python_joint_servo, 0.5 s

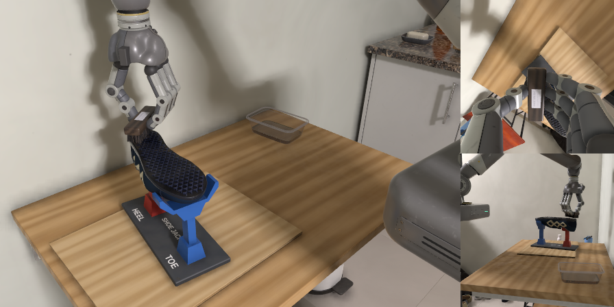R joints -34 41 -12 76 -13 76 138, 646 286 244, 1 0 -100, -75 -66 0, 28, tips 0 -28 176, 30 22 178, 0 23 178, -30 24 177. Torso joints 782. Base. Camera -90 613 588, 70 -52 -49, -60 -80 -1
arm.servo_j([-0.591, 0.710, -0.213, 1.324, -0.222, 1.318, 2.417])
arm.gripper.move(0.028)
arm.move_thumb(0.000, -0.028, 0.176)
arm.move_index(0.030, 0.022, 0.178)
arm.move_middle(0.000, 0.023, 0.178)
arm.move_ring(-0.030, 0.024, 0.177)
torso.move(0.782)
base.move(0.000, 0.000, 0.000)

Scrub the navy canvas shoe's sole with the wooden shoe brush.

arm.servo_j([-0.563, 0.775, -0.218, 1.229, -0.217, 1.368, 2.372])
arm.gripper.move(0.013)
arm.move_thumb(0.000, -0.005, 0.168)
arm.move_index(0.030, 0.009, 0.173)
arm.move_middle(0.000, 0.008, 0.173)
arm.move_ring(-0.030, 0.014, 0.174)
